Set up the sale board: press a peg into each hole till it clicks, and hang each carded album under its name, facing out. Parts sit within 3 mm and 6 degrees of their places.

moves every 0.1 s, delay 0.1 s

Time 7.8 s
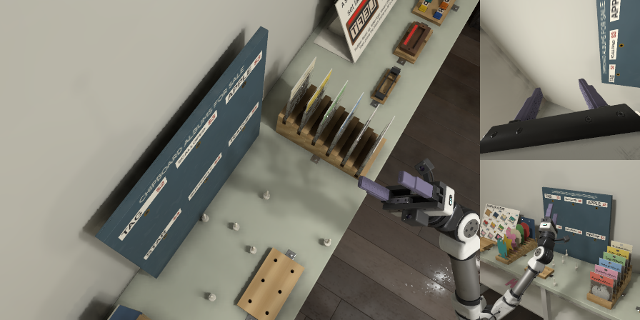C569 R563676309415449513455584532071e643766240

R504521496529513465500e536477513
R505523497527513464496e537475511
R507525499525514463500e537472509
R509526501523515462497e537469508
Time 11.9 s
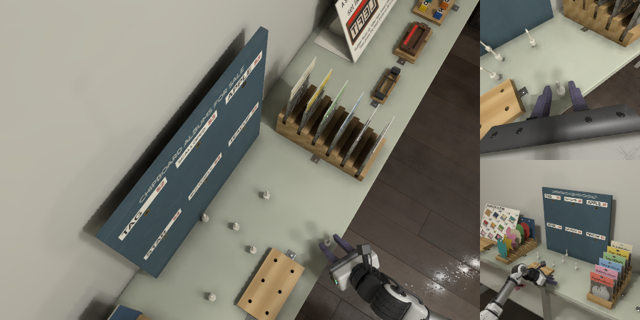C569 R561783307461560570587498550033e664764228

R499503501
hold
R500500500500500500467
hold
hold
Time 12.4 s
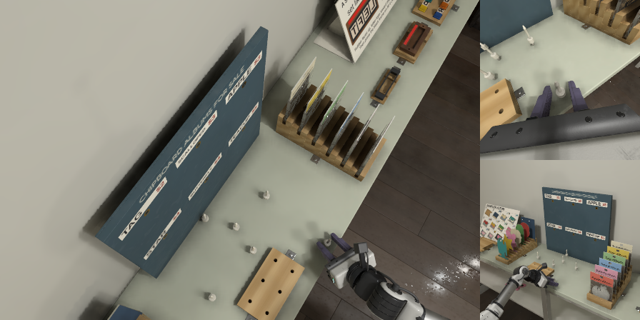C569 R561784307461560570586498550033e663764227

hold
hold
hold
R500499500
R500494500
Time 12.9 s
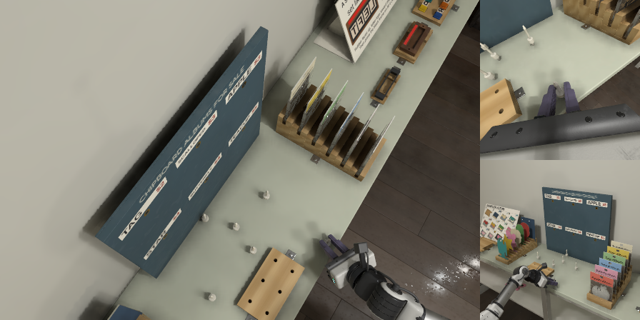C569 R561784307461560570587498550017e664764227

R500487500
R500480500
R500476500e498497508
R500478500e497498507
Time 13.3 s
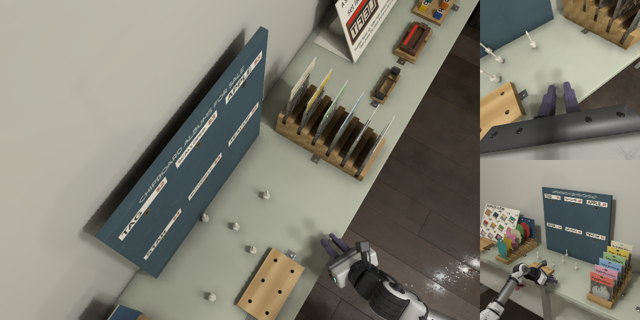C569 R561778307461560570586498550017e664763230

R499483500e498498506
R500491500
hold
hold
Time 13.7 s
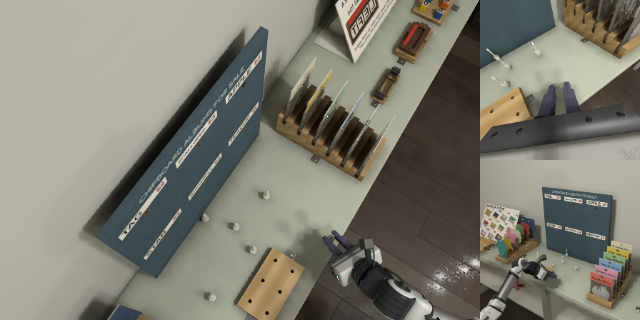C569 R561772307461560570586498550017e663762232

hold
R495494501499503503500
R490487503498506508500
R483478505496510513500
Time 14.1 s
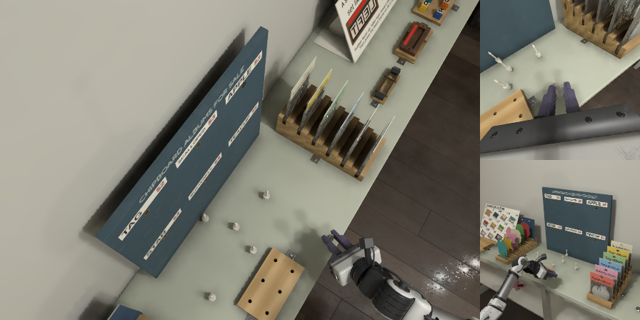C569 R559770307461559570588502548017e662763232

R478470506495514518500
R473464507495518522500
R470459509494520525500
R468457509493521527500
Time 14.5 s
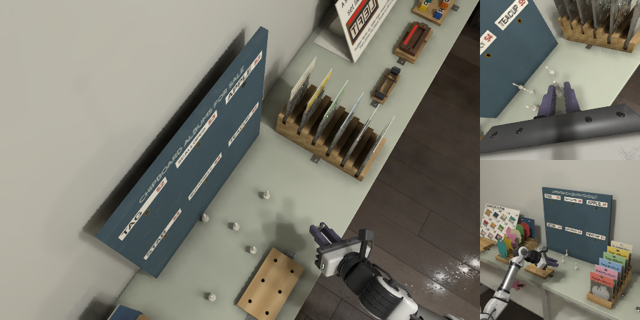C569 R549756310461554574591531525017e647768234

R468456509493521527500
R468456508494522527500
R468456509494522527500
R468456509493521527500
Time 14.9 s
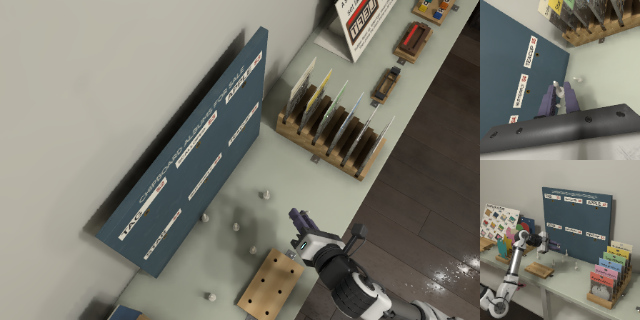C569 R535737314466547581574567492017e626766245

R469456508493521527500
R469456508493521527500
R469456508494521528500
R469457508493521528500
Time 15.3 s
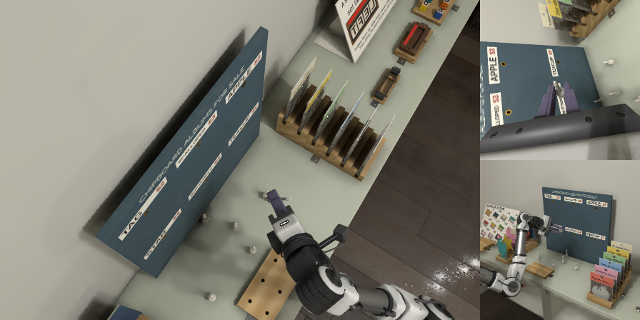C569 R521718318474544586534587465017e605754256

R469458508493521527500
R470460508494520525500
R471464508495518522500
R471474511496513517500
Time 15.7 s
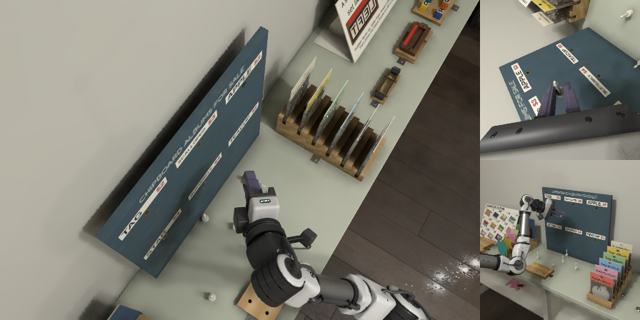C569 R506699322485545588481586453017e579735259

R472484514497508511500e476471500
R476493515499503505500
R481498514
R489500508
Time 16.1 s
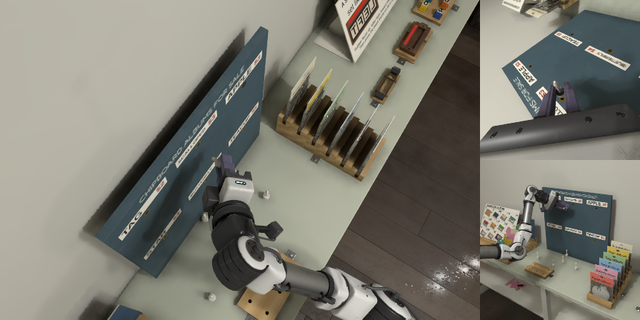C569 R497694327487546588469582452017e571726259

hold
R500501501500500500500
hold
hold
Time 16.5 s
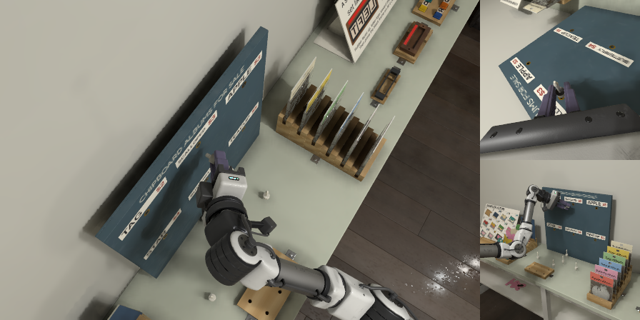C569 R495694328487546588469582452017e570724259

R497499505501499501500
R495499509501499502500
R494499510501498502500
R493499509501498502500
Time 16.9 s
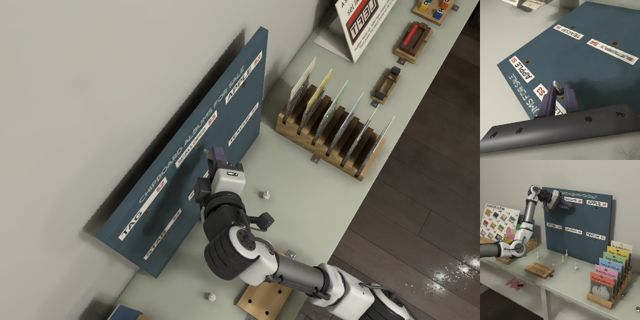C569 R493694331485545588468582453017e570723259

R493500508
R491500507
R492500506
R493500505
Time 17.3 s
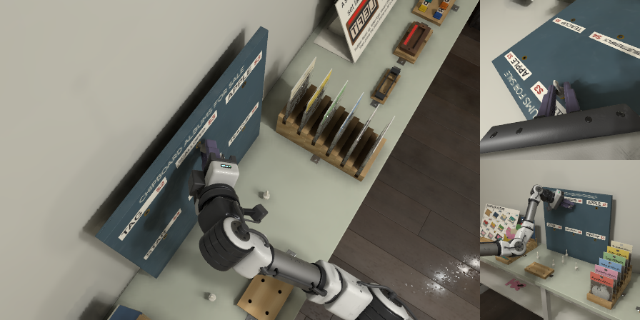C569 R489694334484545588467582453017e568721259

R493500505
R492500506
R492500506
R492500507
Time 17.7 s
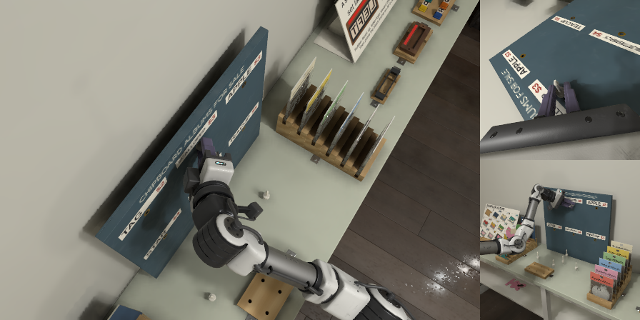C569 R488694335485546588468582452017e566719258

R492500507
hold
hold
R496500504
R500500502502498502515
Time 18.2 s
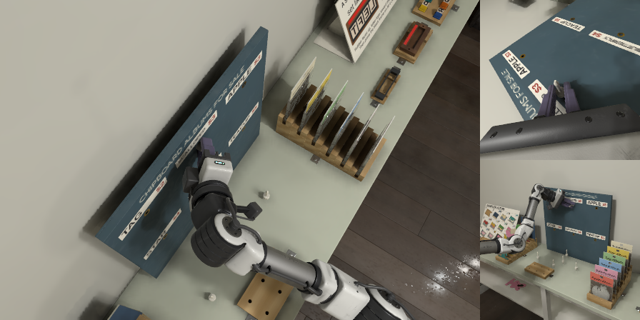C569 R488694335486546588468582452017e566718258

R500500501502499502508
hold
hold
hold
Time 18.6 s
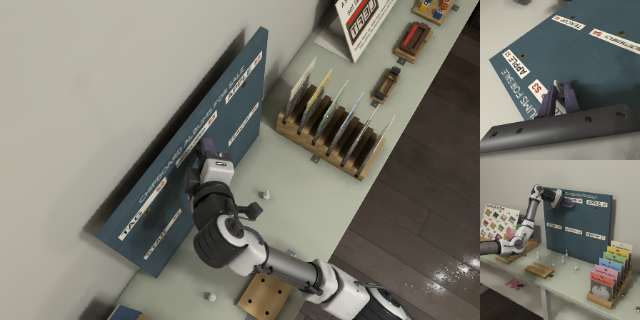C569 R488694335484544588467582453022e567720259

hold
hold
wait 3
R502500500
R504500499500500500475
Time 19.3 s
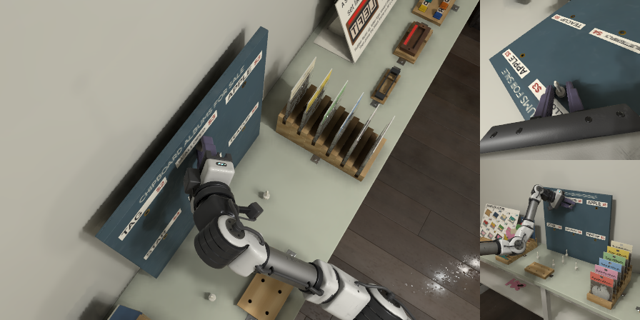C569 R488694335483544588467582453025e567720259

R504500499
hold
hold
hold
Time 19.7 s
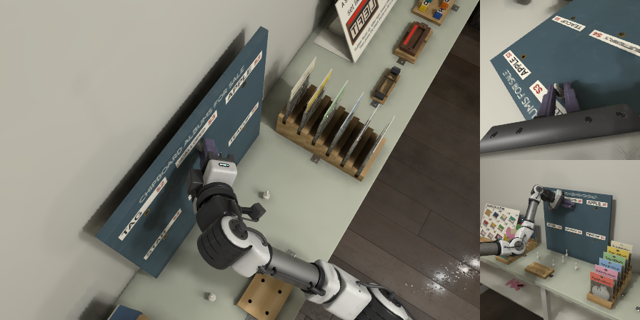C569 R489694334483544588467582453017e568721259

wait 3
R501499500
hold
hold
R499499501
R498499502
R496499503
R495499504
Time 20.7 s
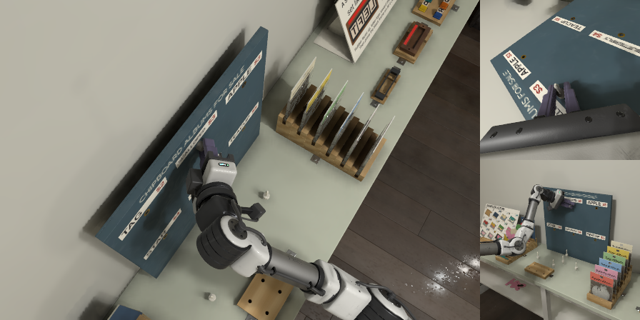C569 R489694334484545588467582452017e568721259

hold
hold
R498499503
R500499501
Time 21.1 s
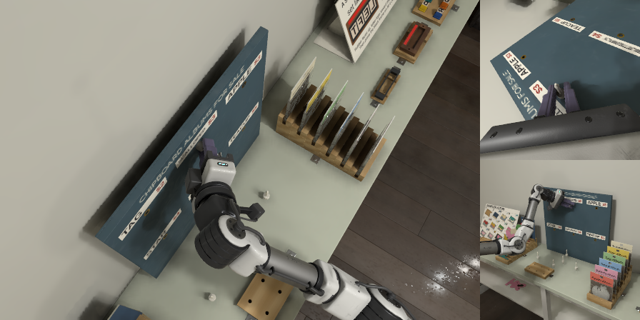C569 R489694334485545588467581452017e567720259

R501499501
R502499500
hold
hold
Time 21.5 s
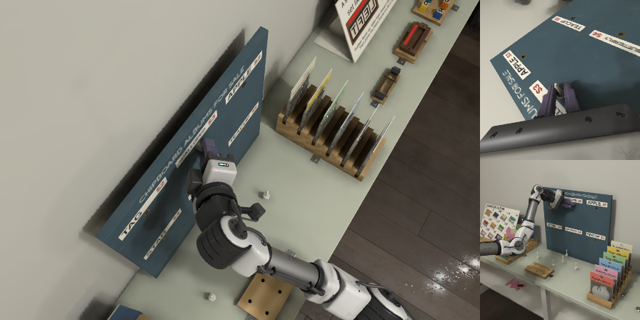C569 R489694334483544588467582453017e568721259

R506499497
R511499494
R513499492
R512499493
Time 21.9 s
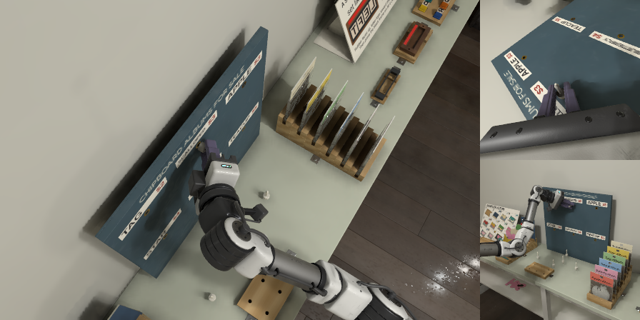C569 R491694333483544588467582453017e569723259

R506501496500500499500
hold
R500500499
hold
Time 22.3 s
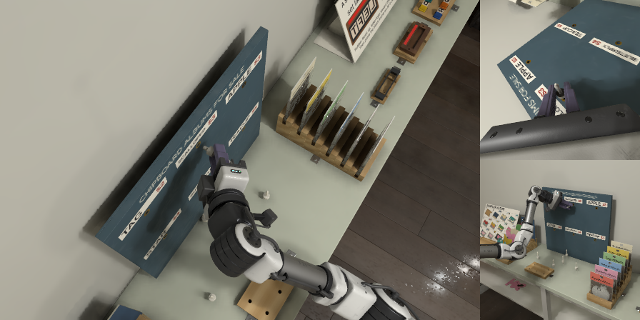C569 R494694332484544588468582453017e571725259

R500500500
R497501502500501501500
R494501504
R492500504
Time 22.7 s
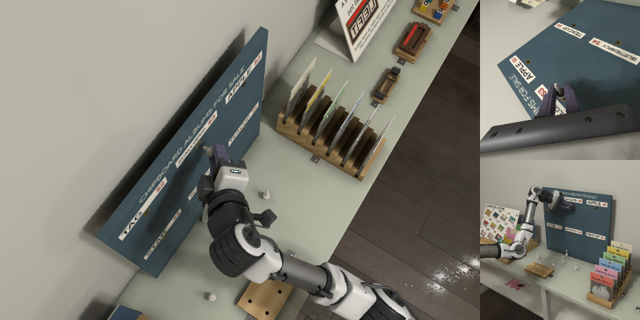C569 R494694332484544588467582453017e570725259

R493500504
R493499504
R493499504
R493499505
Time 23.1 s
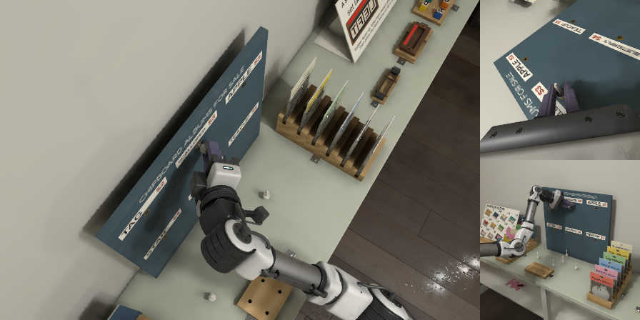C569 R491694333484544588467582453017e568722259

R493499505500500501500
R492500506
R493500505
hold
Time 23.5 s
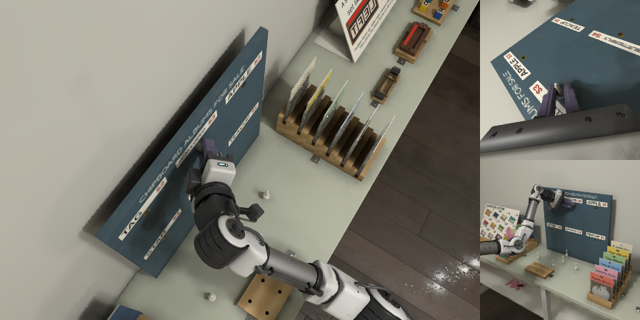C569 R489694334485545588466581452017e567720258

hold
hold
hold
R498500503
R501500501
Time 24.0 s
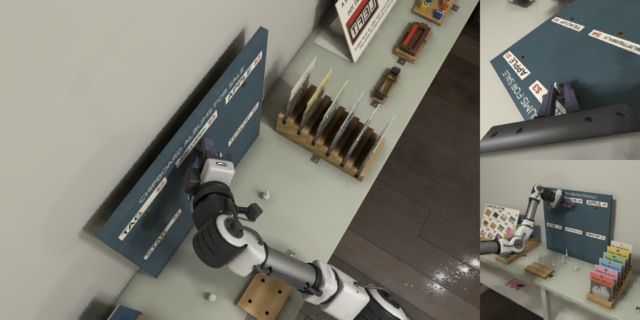C569 R489694335485545588466581452017e567720258

R502500500
R502499499
hold
hold
R501499500500500500517
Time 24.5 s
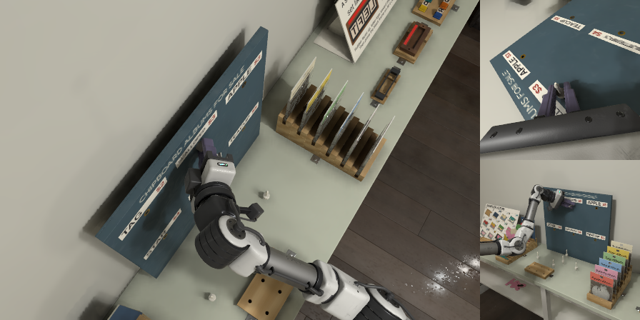C569 R489694335484544588466581453017e567721258

hold
hold
R501499500
hold
hold
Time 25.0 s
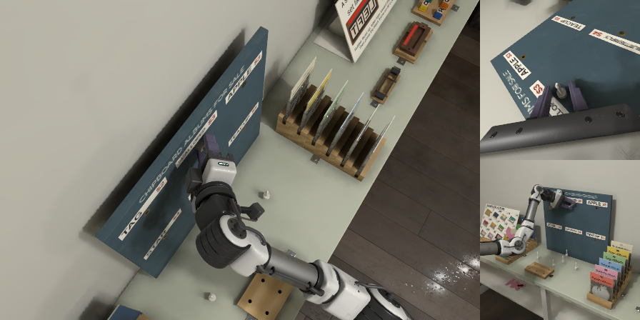C569 R489694335484544588466581453034e567721258

hold
hold
hold
R499501500
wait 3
R506498492
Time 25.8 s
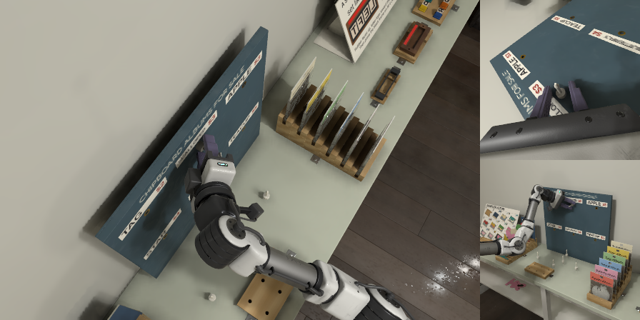C569 R489694335484544588466581453034e567721258

R513497484
R521498475502499497500
R526501470505497494505e521525503
R523511474511493487500
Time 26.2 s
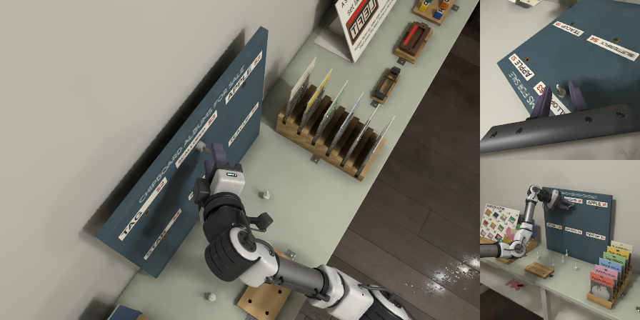C569 R495693326484543589469583454034e573729259

R517521482516490480504
R512528487519489475500
R510530488521488473500
R510532488521487473500
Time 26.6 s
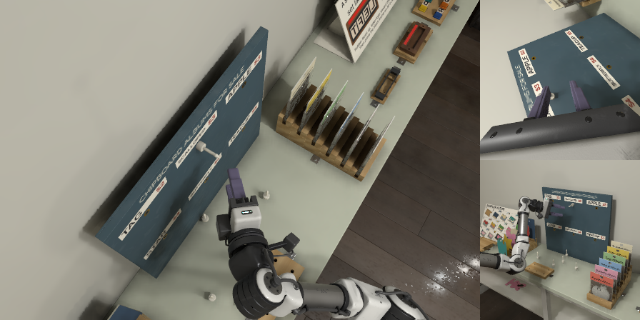C569 R503702319480525595503597475039e588744259

R509532488521486473500e547529496
R509533487520485472503e548524495
R509536486518485471504e549521493
R509538484515484471500e549515493
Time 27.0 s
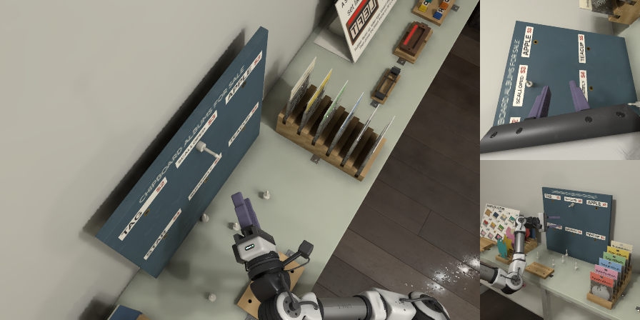C569 R507716313466507594545589510038e609755256

R510540484512483470500e549508496
R511542484509483469500e547499501
R511544484506483469500e544488507
R512546484502483468500
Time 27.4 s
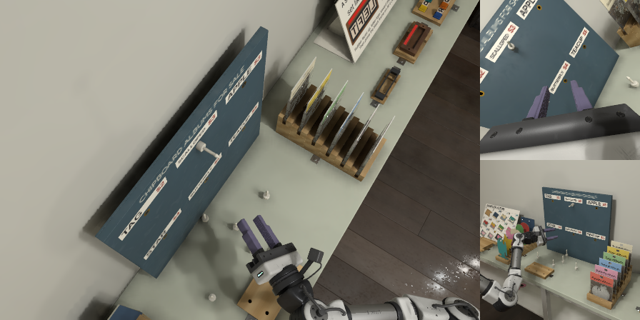C569 R511734306447511584573557538042e630755256

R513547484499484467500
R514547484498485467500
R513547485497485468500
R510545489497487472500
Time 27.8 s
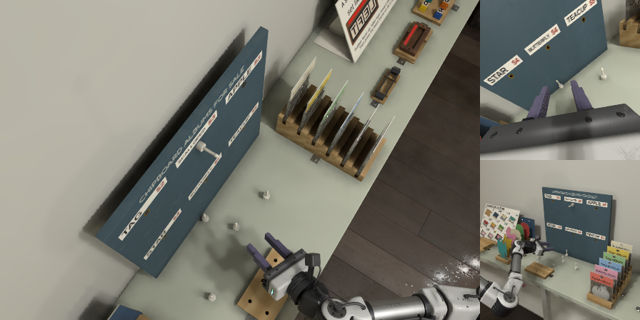C569 R516752299440535572580523555042e640745262

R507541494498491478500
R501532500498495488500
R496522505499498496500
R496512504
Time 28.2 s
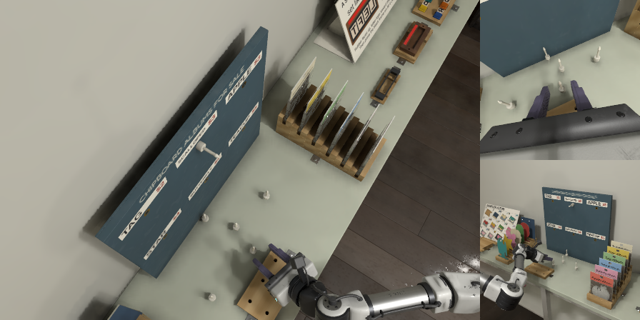C569 R518769296445556562575500566042e640736268

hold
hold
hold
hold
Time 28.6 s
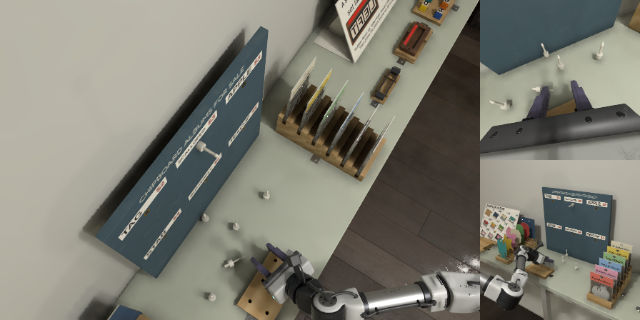C569 R517772297445556562574499567042e639736268

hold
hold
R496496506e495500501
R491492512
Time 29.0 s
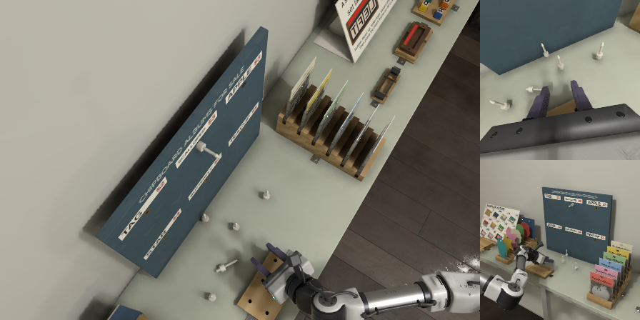C569 R517772297445556562574500567042e639736268

R485489519501500500500
R482487524502501501500
R480493526502501501500
R481503524
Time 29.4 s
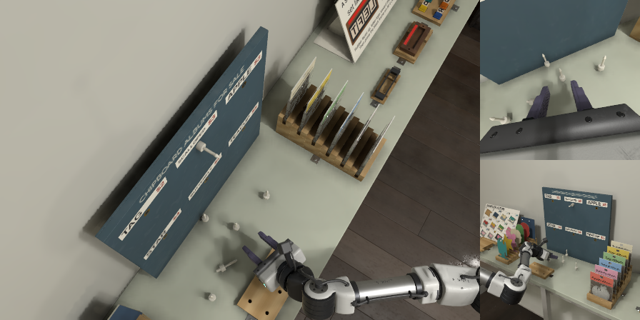C569 R512768305445555563575499566042e634734271

R487510517
R493513509
R497509504
hold
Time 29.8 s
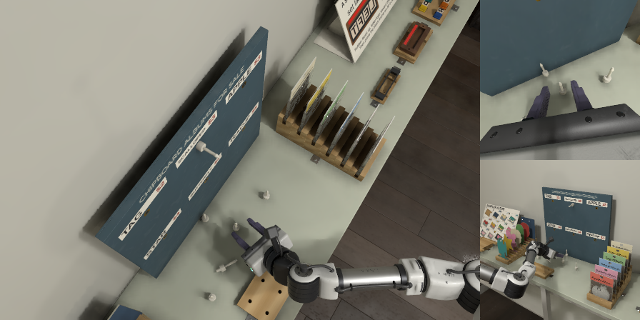C569 R505771313445555563575499566042e627733272

hold
hold
R498507502501500500491
R495515505
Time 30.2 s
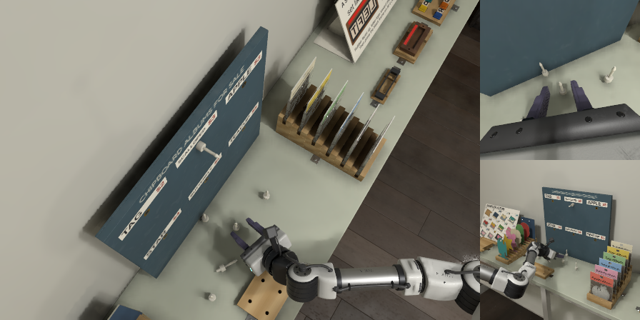C569 R505773313445554564575498566042e627734271

R493519507500500501500
R493518508
R494517507
R495514506
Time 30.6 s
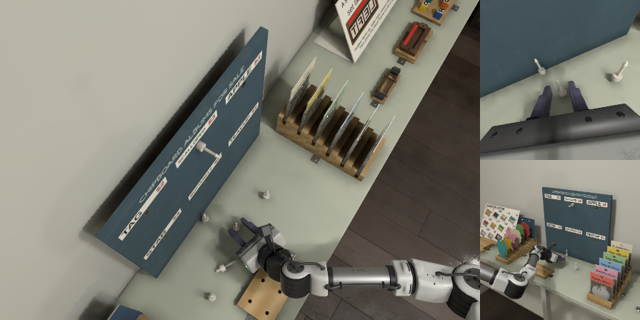C569 R502780316445554564575499566033e624737270

R497508503
hold
R500500500
R500500500500500500467
R500500500
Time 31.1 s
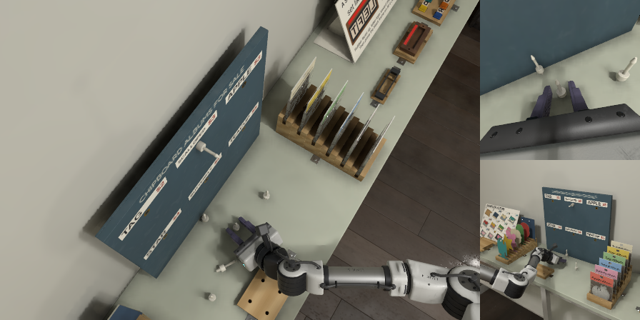C569 R501783317445554564575499566033e622738269

hold
hold
hold
hold
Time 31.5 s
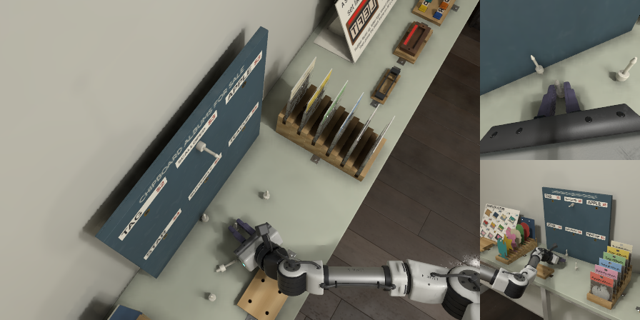C569 R501783317445554564575499566016e622738269

R500499500
R500493500
R500487500
R500480500
R500476501
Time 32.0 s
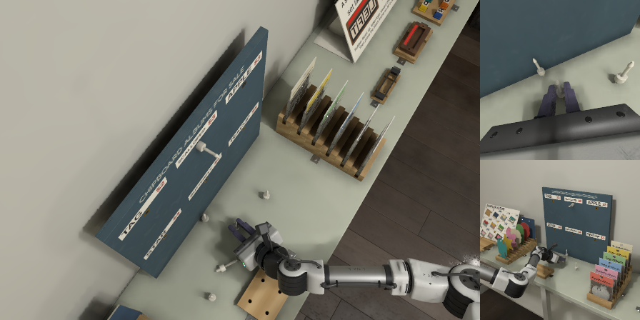C569 R501780317445554564575499566016e622737270

R500478500
R501484500
R500491500
hold
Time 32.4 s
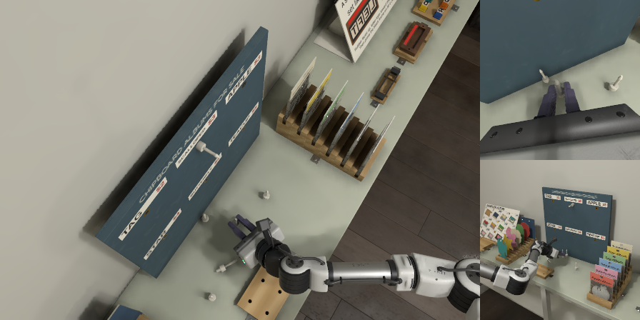C569 R501771317445554564575499566016e623732272

hold
hold
R502499503499503503500
R503496506498507507500
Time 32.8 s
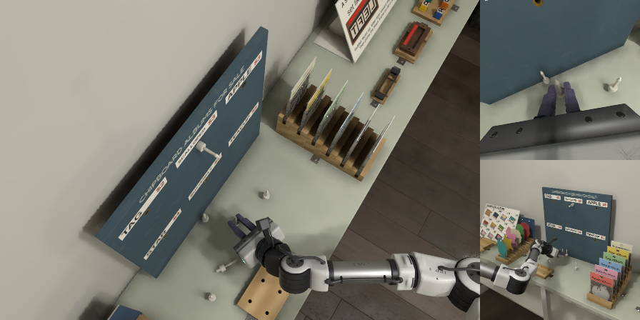C569 R501770317445553564575500566016e623731273

R505493510496511512500
R508490514494514516500
R510488518492518521500
R511486520491521525500
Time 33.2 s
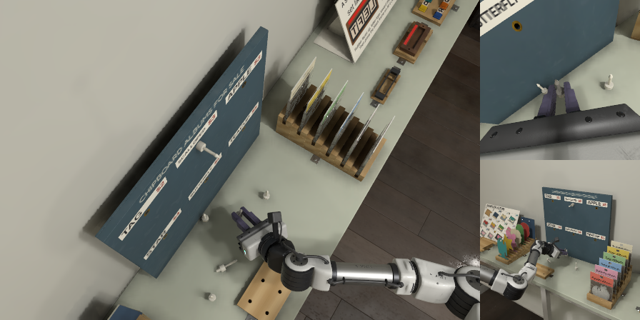C569 R505766324447546571585525546016e624741268

R513485522490523526500
R514484523490524527500
R514484523490524527500
R514485523490524527500
